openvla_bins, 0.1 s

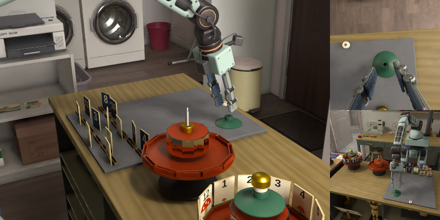R 172 -24 1281, 28 78 57, 61 31 -73, 41. Base. Camera 582, -3 -91 -40

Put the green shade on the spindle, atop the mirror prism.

128 128 128 128 128 128 77 128 128 128
